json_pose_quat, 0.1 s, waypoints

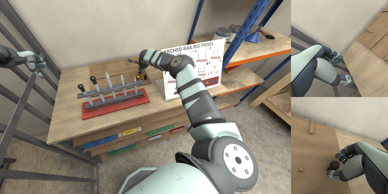R 730 -346 48, 29 19 -94, 67 -74 5, 37, tips 13 14 105, 18 64 106, 3 64 105, -10 65 102. L 672 147 272, 14 -8 -99, -97 20 -15, 46, tips 13 -10 104, 18 -68 105, 3 -68 105, -11 -69 102. Base. Head -30 52. Camera 122 -39 575, 53 -31 -79, -50 -86 0
{"right": {"position": [0.730, -0.346, 0.048], "rotation": [0.037, -0.916, -0.360, -0.171], "gripper": 0.037, "thumb": [0.013, 0.014, 0.105], "index": [0.018, 0.064, 0.106], "middle": [0.003, 0.064, 0.105], "ring": [-0.010, 0.065, 0.102]}, "left": {"position": [0.672, 0.147, 0.272], "rotation": [0.027, -0.626, 0.775, -0.076], "gripper": 0.046, "thumb": [0.013, -0.010, 0.104], "index": [0.018, -0.068, 0.105], "middle": [0.003, -0.068, 0.105], "ring": [-0.011, -0.069, 0.102]}, "base": [0.000, 0.000, 0.000], "head": [-0.527, 0.899]}

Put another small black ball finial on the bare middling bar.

{"right": {"position": [0.729, -0.346, 0.045], "rotation": [0.035, -0.915, -0.363, -0.172], "gripper": 0.029, "thumb": [0.013, 0.020, 0.105], "index": [0.018, 0.057, 0.106], "middle": [0.003, 0.059, 0.105], "ring": [-0.010, 0.060, 0.102]}, "left": {"position": [0.672, 0.146, 0.272]}, "head": [-0.534, 0.899]}
